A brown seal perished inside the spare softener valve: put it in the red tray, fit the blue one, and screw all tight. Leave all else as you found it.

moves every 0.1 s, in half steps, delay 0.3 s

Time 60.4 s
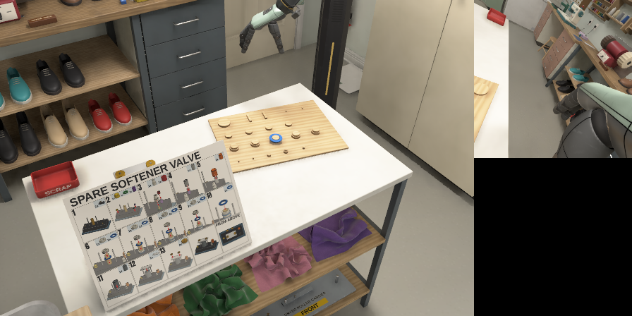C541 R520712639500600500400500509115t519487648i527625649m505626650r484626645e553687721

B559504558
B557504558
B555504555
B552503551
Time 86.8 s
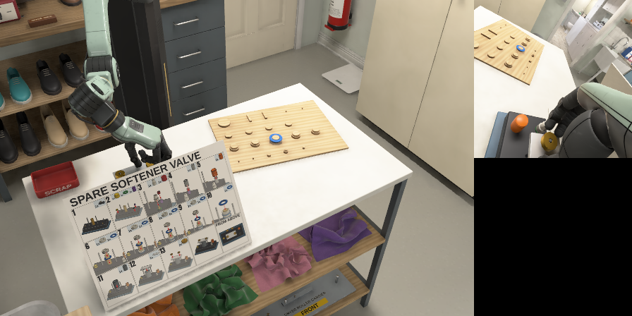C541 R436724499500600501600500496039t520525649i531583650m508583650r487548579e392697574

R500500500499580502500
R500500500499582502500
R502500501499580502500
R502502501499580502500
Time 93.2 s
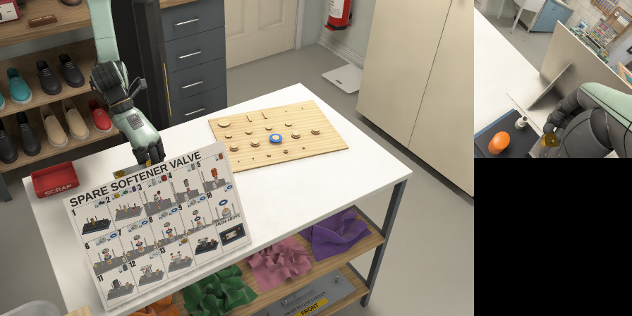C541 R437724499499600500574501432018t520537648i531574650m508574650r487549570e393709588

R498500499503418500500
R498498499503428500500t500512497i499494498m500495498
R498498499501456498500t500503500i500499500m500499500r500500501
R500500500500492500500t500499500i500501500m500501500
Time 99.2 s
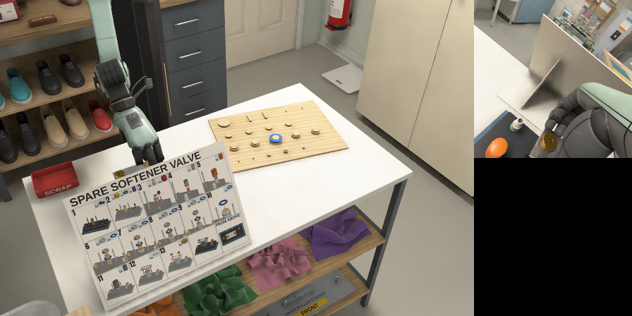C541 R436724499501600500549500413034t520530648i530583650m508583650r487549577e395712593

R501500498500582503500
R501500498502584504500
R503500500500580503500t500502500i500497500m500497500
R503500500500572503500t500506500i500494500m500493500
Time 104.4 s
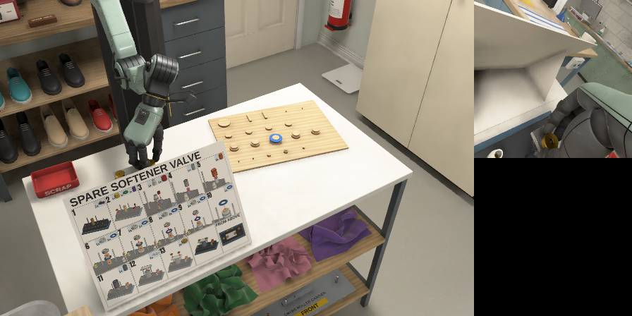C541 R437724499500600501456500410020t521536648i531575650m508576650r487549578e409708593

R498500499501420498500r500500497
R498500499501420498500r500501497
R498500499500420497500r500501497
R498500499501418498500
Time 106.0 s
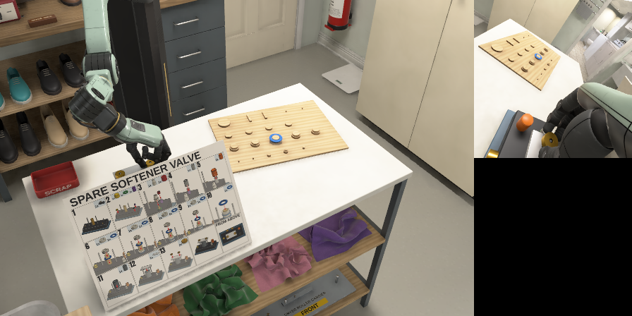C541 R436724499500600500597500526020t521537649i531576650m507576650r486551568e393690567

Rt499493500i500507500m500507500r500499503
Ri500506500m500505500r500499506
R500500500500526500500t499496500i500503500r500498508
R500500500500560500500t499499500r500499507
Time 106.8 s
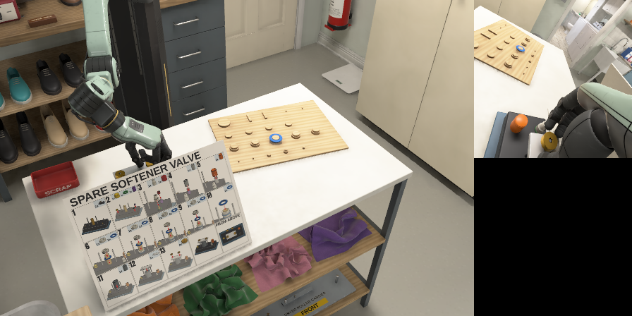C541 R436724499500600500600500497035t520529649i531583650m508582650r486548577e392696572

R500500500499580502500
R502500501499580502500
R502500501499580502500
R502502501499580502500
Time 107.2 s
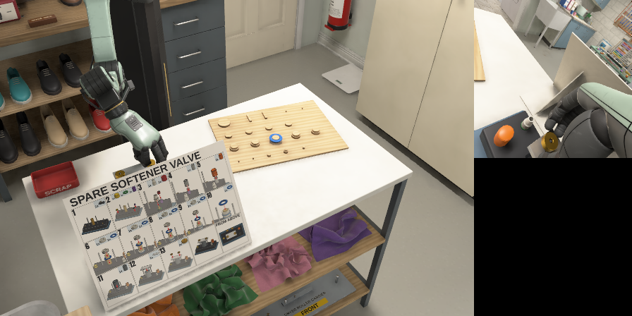C541 R436724499500600501579500438035t519529649i531583650m508582650r486548579e392707585

R500502500500582503500
R500502500500582503500
R503500500500580503500
R503500500500580503500
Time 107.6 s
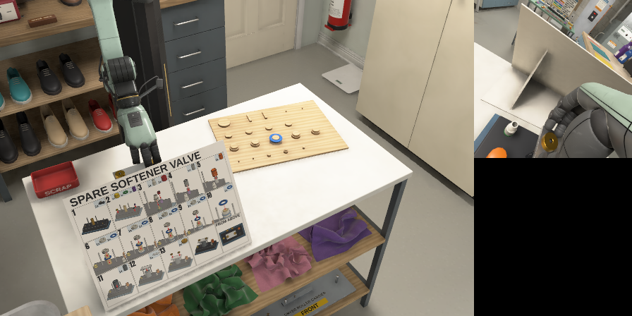C541 R436724499501600501528500404035t519529649i531583650m508582650r486548579e397712594

R503500500500584503500
R503500500500580503500t500503500i499498500m500498500
R501500498502572504500t500507500i499495500m500494500
R500500500502556504500t500510500i500492500m500491500
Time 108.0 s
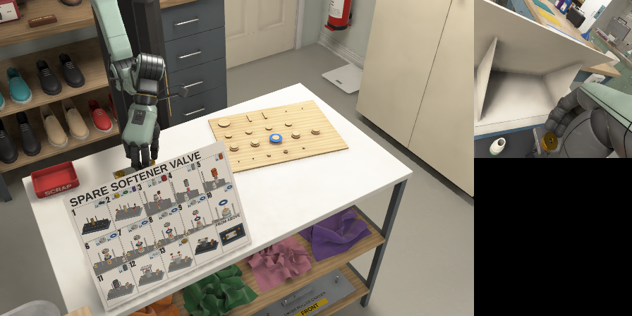C541 R437724499502600500465501406035t519529649i531583650m508582650r486548579e405711595

R500498500500532503500t500505500i500491500m500495500
R500500500502500501500t500499500i500496500m500495500
R500500500502456501500t500502499i500501500m500499499
R499500502500424500500t501511497i499498499m499495498r500500498
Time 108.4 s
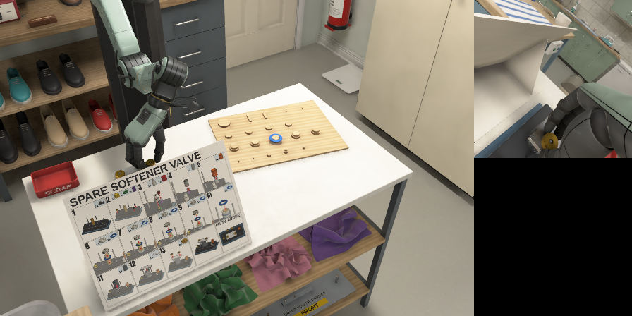C541 R437724499500600500425500434022t519535649i531577650m509576650r486548579e414703589

R499500502500416500500t501518495i499494498m499494497r500500496
R499500502500418500500t502521494i499491497m499491497
R498500499501418498500t501519494r500500496
R498500499500418497500r500500497
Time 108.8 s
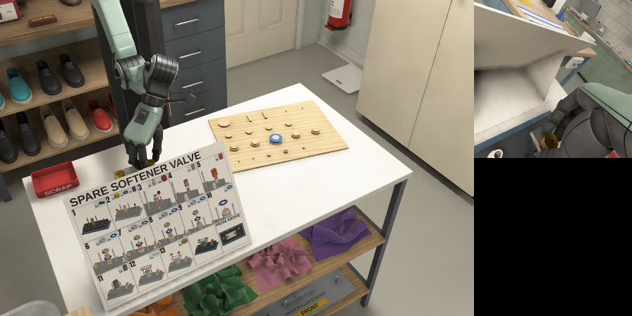C541 R437724499500600500455500411020t520536648i531576650m508575650r486548579e410707592

R498498499500420497500r500500497
R498500499500422497500r500501497
R498500499501420498500t500518495r500501497
R498498499501420498500
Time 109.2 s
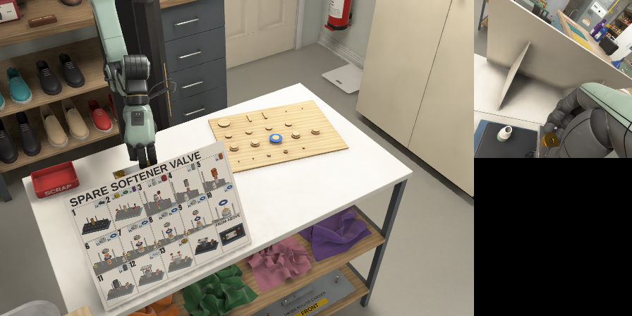C541 R437724499499600500516500401018t520537648i531575649m507574650r486548574e401712596

R498500499501418498500r500501497
R498500499501416498500
R498500499501416498500
R498500499501414498500r500502498
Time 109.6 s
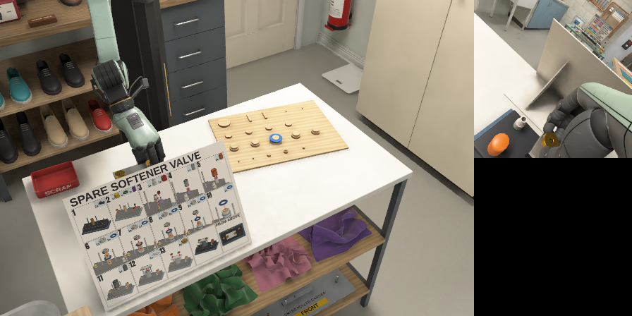C541 R436724499499600500570501429018t520537648i531575649m507574650r486549570e394711590

R500500497503416500500
R500500497503420500500
R500498500503434500500t500510497i499495499m500495498
R500498500503462500500t500501500i500499500m500499500r500499501
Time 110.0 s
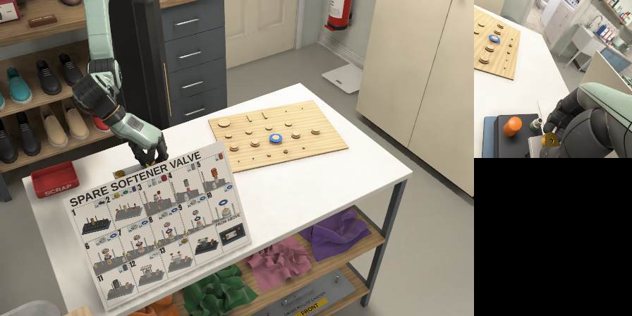C541 R436724499499600499599500486018t520538649i531575649m507574650r486551568e391702578

R500500500503500500500t500499500i500501500m500501500
R499500502500542500500
R499500502500570500500t500500499i500501500m500501500
R499500502500580500500t500499500i500501500m500501500
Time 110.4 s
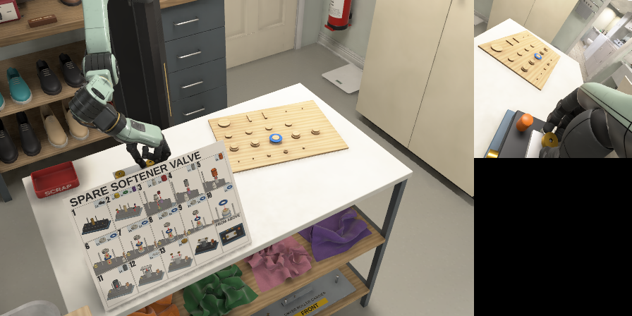C541 R436724499500600500597500524020t520536649i531576650m507575650r486552567e393690568

R502500501500582500500t500496500i500505500m500504500
R502500501500582500500t500493500i499507500m500507499r500498505
R500502503500582500500t500495500r500499506
R502502501499582502500i499502500m501503500r500499506
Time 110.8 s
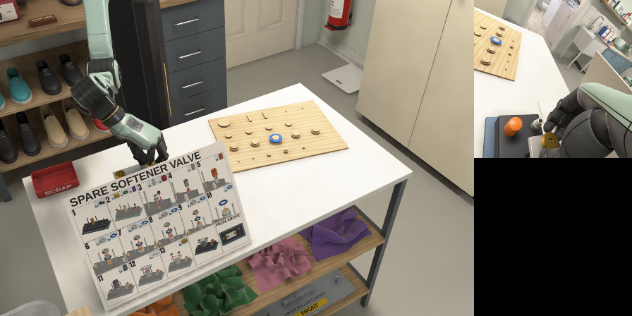C541 R436724499500600500596500472023t519535648i532578650m507577650r486551568e391701577

R500500500499582502500i500499500r500499507
R502500501499580502500
R502500501499580502500r500499504
R503500500500580503500r500500502
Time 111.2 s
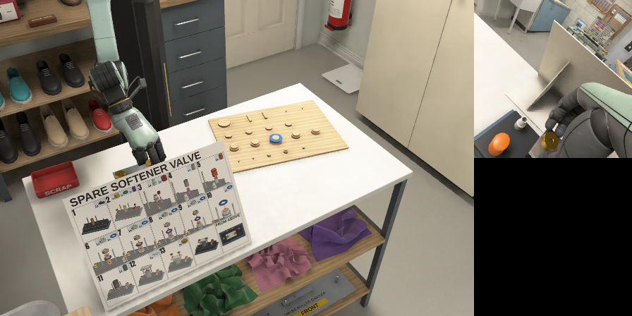C541 R436724499501600501560500420035t519529649i531584650m508583650r486550574e394710590

R503500500500580503500
R503502500500582503500
R502502501500584503500
R503500500500580503500t500503500i500497500m500496500
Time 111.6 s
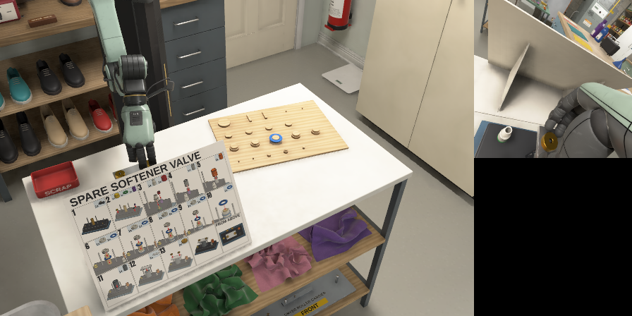C541 R437724499501600501502500400034t519529649i531582650m508583650r486548579e400712596

R501500498502570504500t500507500i500494500m500493500
R500500500502552504500t500510500i500491500m500490500
R502498501500528503500t500504500i500495500m500494500
R502498501502492501500t500498500i500495500m500495500
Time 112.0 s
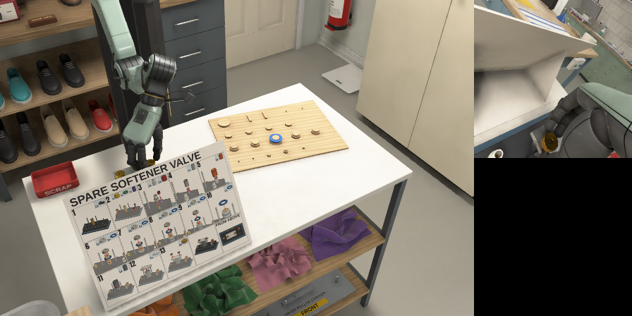C541 R437724499501600499444500417032t519531649i531581650m508581650r486549580e409708593

R500500500502448501500t501504499i499498500m499497499
R499500502502420501500t501511497i499496498m499494497r500500497
R499500502500414500500t501517496i499494498m499493497r500500496
R499500502501414498500t501518495i499492497m500492496
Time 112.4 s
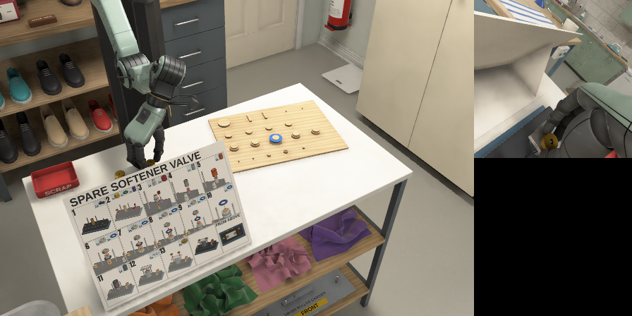C541 R437724499500600500437500422023t519534649i531575650m509575651r486549580e413705590

R499500502500416497500t501519494i499491497m500492496r500500497
R498500499500418497500r500500497
R498500499501420498500r500500497
R500500500501420498500t500517495r500501497
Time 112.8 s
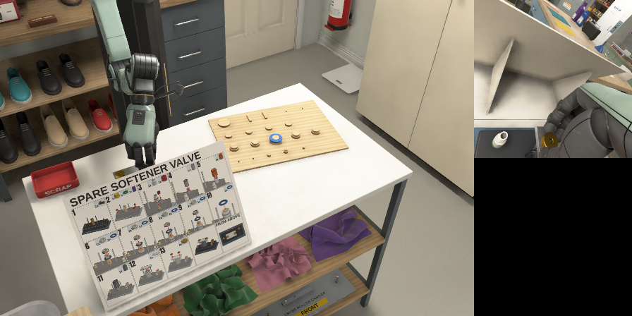C541 R437724499499600501497501400019t520537648i531575650m508574650r486549576e404711595

R500500500500418497500r500501497
R498500499500418497500
R498500499501418498500r500501497
R498498499501416498500
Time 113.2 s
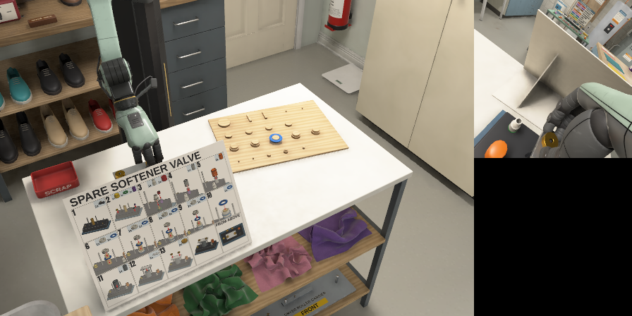C541 R436724499499600500556501417019t520537648i531575649m508574649r486549572e396712593

R498500499501416498500
R500500500501418498500t500517495r500501498
R500498500501420498500
R500498500503428500500t500511497i499494499m500495498r500501499
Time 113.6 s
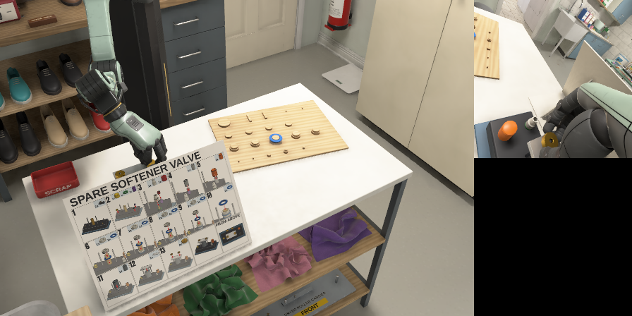C541 R436724499500600500595500468019t520537648i531575649m508574649r486550569e392705582

R500498500502456501500t500503500i500499500m500498500r500499501
R500498500500492500500t500499500i500501500m500501500
R499500502500536500500
R499500502500568500500t500500499i500501499
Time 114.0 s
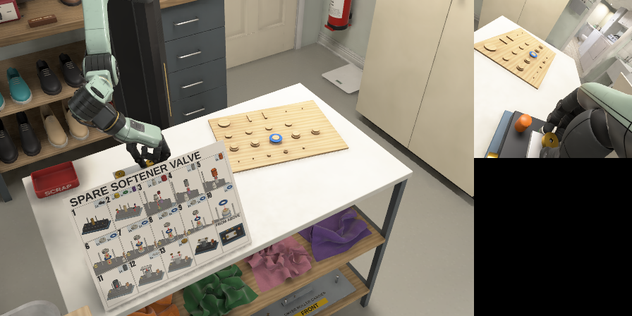C541 R436724499500600500597500523019t519537648i532575650m508575649r486551567e393692569

R499500502500578500500t501499500i500501500m500501500
R500500500500582500500t501496500i500504500m500503500
R502500501499584502500t500494500i499507500m500506499r500499504
R502500501499582502500t500496500i499506500m500506500r500499506
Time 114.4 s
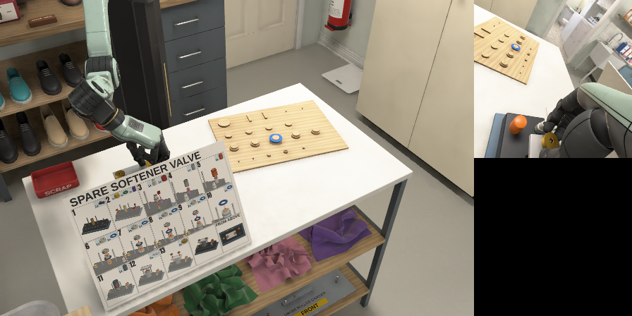C541 R436723499500600501600500491022t519535648i532577649m508577650r486550569e392697573

R500500503497580500500i499503500m500504500r500498507
R500500500499580502500r500499507
R502502501499582502500
R502500501499582502500r500500503
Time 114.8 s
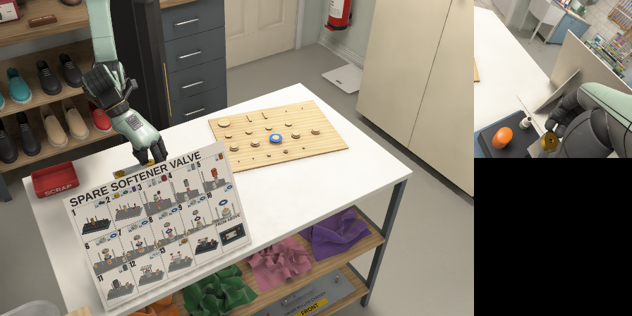C541 R436723499500600501575501434034t520530648i531583649m508583649r486549573e392708586

R502500501499580502500
R503500500500580503500r500500501
R501500498500580503500
R501500498500582503500
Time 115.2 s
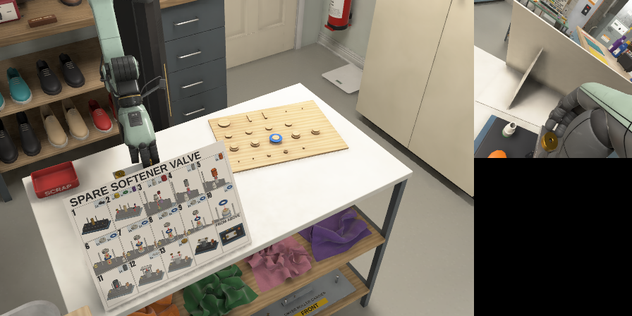C541 R436723499501600500521500402034t520530648i531583649m508583650r486548579e398713595

R503500500500584503500i500501500
R503500500500578503500t500503500i500498500m500496500
R502500501500568503500t500507500i500494500m500493500
R500498500500548503500t500510500i500490500m500490500
